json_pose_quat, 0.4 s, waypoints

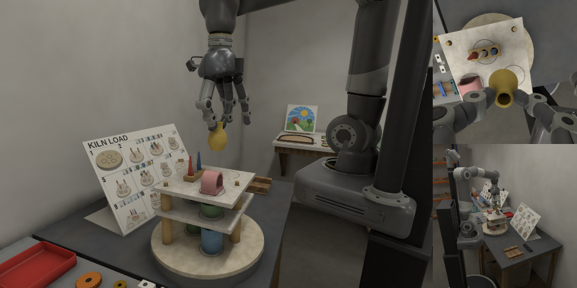R 296 333 347, 1 0 -100, 10 -99 0, 20, tips 0 -24 175, 30 94 177, 0 19 178, -30 95 176. Base. Camera -121 791 441, 66 -71 -24, -73 -68 2
{"arm": {"position": [0.296, 0.333, 0.347], "rotation": [0.001, 0.999, 0.051, 0.003], "gripper": 0.020, "thumb": [0.000, -0.024, 0.175], "index": [0.030, 0.094, 0.177], "middle": [0.000, 0.019, 0.178], "ring": [-0.030, 0.095, 0.176]}, "base": [0.000, 0.000, 0.000]}

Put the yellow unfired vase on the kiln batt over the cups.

{"arm": {"position": [0.278, 0.307, 0.295], "rotation": [0.004, 0.999, 0.048, 0.001], "gripper": 0.005, "thumb": [0.000, -0.017, 0.173], "middle": [0.000, 0.008, 0.174]}}
